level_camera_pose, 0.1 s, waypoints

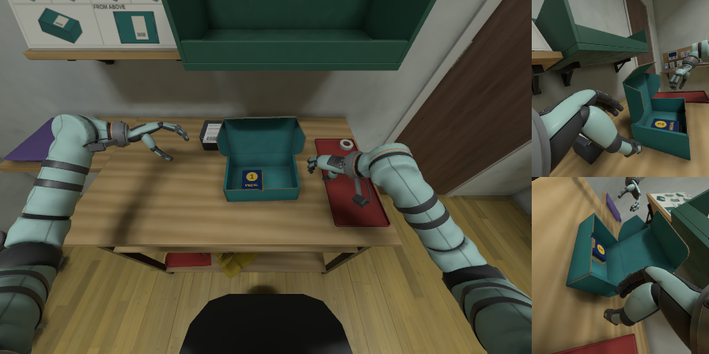R 159 422 328, -2 95 31, -82 -19 54, 31, tips 13 18 104, 18 61 105, 4 62 105. L -254 354 371, 66 73 -14, -57 37 -73, 59, tips 13 -4 105, 18 -75 105, 3 -75 105. Base. Head 0 43. Camera 1313, 0 80 60, 100 0 0
R540606332498595531418481554031t500500500i500500500m500500500 L437589343566573486443537427059t500500500i500500500m500500500 B500500500 E500500

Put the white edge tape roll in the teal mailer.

R555606347499595531437475574028t500501500i500499500m500497500 L437589343566573486443537426058i500499500m500499500 E497497
